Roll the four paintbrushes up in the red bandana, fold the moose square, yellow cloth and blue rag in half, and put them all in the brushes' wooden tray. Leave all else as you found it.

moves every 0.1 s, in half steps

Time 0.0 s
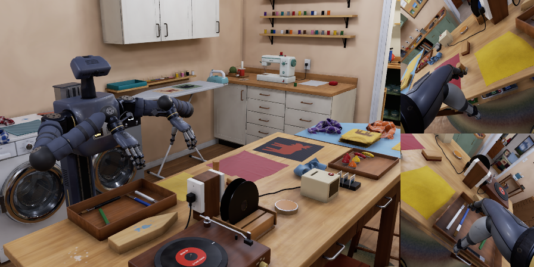C518 R426648617500600500582500442096t515488623i521606624m504606625r487607622l472604602e349630582 L473654685500600500418500558096t515512623i521394624m504394625r487393622l472396602e475632773

hold
B500500496
B500500486
B500500473
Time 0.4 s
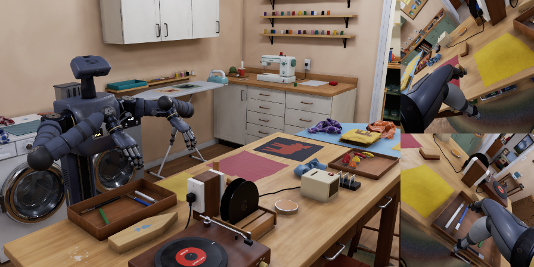C518 R423648615500600500580500440096t515488623i521606624m504606625r487607622l472604602e346630582 L472654682500600500420500560096t515512623i521394624m504394625r487393622l472396602e476632771

R498500498 B500500459
R496500496 L498500496 B500500448
B500500439
L498498498 B500500433
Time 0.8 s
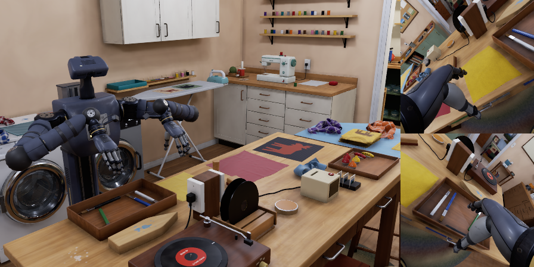C518 R404648604500600500569500427096t515488623i521606624m504606625r487607622l472604602e325630584 L464654661500600500431500572096t515512623i521394624m504394625r487393622l472396602e483632751

B500500429
L498500500 B500500427
L498500500 B500500428
B500500432
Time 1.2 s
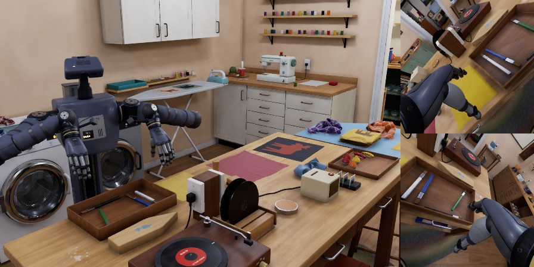C518 R377648594500600500551500414096t515488623i521606624m504606625r487607622l472604602e296630593 L448654637500600500449500586096t515512623i521394624m504394625r487393622l472396602e486632720

B500500438
B500500446
L502500502 B500500456
B500500468
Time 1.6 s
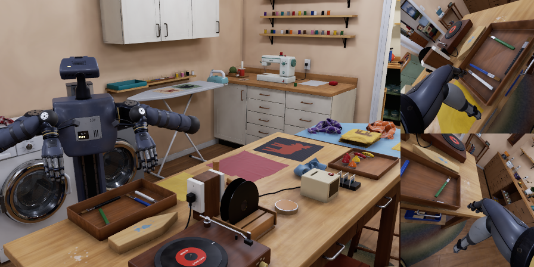C518 R358648591500600500537500407096t515488623i521606624m504606625r487607622l472604602e275630603 L434654623500600500463500593096t515512623i521394624m504394625r487393622l472396602e485632696

R502500502 L502500502 B500500481
hold
R504500502 L504500502
hold
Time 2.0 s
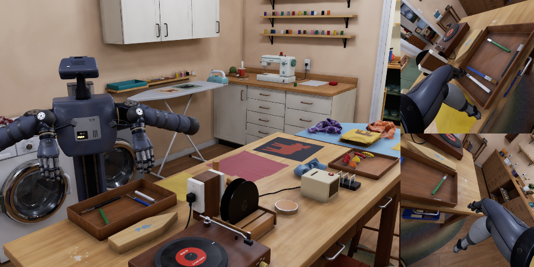C518 R355648591500600500535500406096t515488623i521606624m504606625r487607622l472604602e272630606 L433654621500600500465500594096t515512623i521394624m504394625r487393622l472396602e484632692

hold
hold
L498500496500504500500t500499500i500501500m500502500r500502500l500501501
L499500490500510500500t500490501i500510501m500510500r500510500l500507504
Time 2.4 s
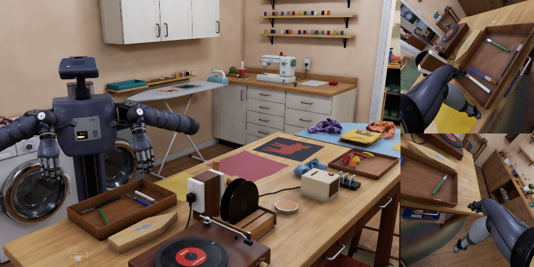C518 R355648591500600500535500406096t515488623i521606624m504606625r487607622l472604602e272630606 L433654620500600500467500594096t515511623i521396625m504395625r488395622l472397603e484632692

L501500484500514500500t500488501i500513501m500512500r500512500l500508504
L499500480500518500500t500486501i500513501m500512500r500512500l501508504
L497500476500522500500t500487500i500512500m500512500r500512500l501508503
L498502472500526500500t500488500i500511500m500512500r500512500l500508503
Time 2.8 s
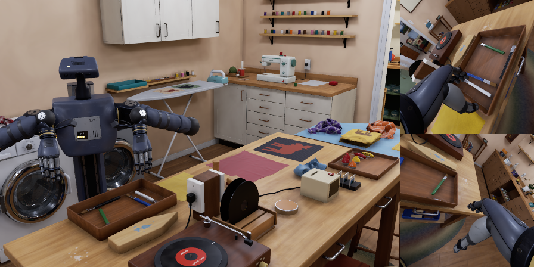C518 R355648591500600500535500406096t515488623i521606624m504606625r487607622l472604602e272630606 L432654616500600500482500598065t515493624i521414626m504412625r488412622l473408608e484633692

L498504472498530500500t500488500i500510500m500512500r500512500l500509502
L498504472498530500500t500489500i500511500m500512500r500512500l500514501
L500504470500530500500t500490500i500510500m500511500r500511500
L500504470500530502500t500498500i500506500m500505500r500505500l500509499
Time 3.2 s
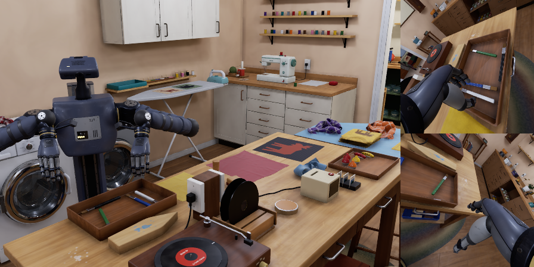C518 R355648591500600500535500406096t515488623i521606624m504606625r487607622l472604602e272630606 L432655609500600500505500600038t515480624i521427626m504427625r488427622l473423610e483634691

L499506474500530502500t500498500i500503500m500503500r500503500l500503500
L501508476500530500500t500500499i500502500m500501500l500502500
L501508476498530500500t500495499i500504499m500502499
L501508476498530500500t500499500i500501500m500501500
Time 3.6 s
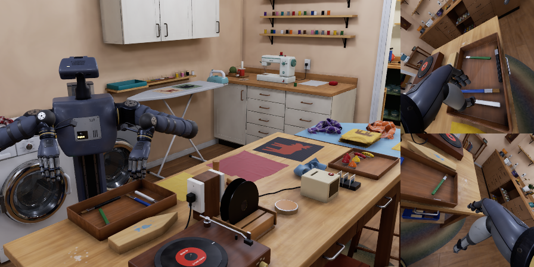C518 R355648591500600500535500406096t515488623i521606624m504606625r487607622l472604602e272630606 L432657603500600500528500596033t515478624i521431625m504429625r488428622l473426609e482635689

L503510478500530500500t500496500i500502500m500501500
L505512480500530500500t500500501i500498500m500500501
L505516482500530500500
L503518484500528500500
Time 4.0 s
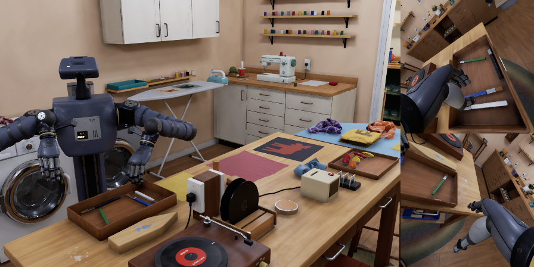C518 R355648591500600500535500406096t515488623i521606624m504606625r487607622l472604602e272630606 L433660599500600500550500587034t515478625i521429625m504429626r488428622l473426609e480637686

L503522486498524500500
L503526488498522500500
L504524492500518500500
L504520494500514500500
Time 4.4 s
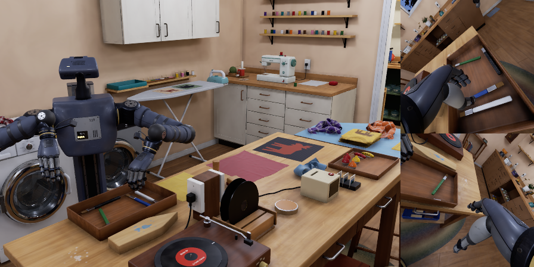C518 R355648591500600500535500406096t515488623i521606624m504606625r487607622l472604602e272630606 L434665596500600500563500578034t515478625i521429625m504429626r488428622l473426609e479640684

L502516496500510500500
L502512498500508500500e500496498
Le502496502
L500500500
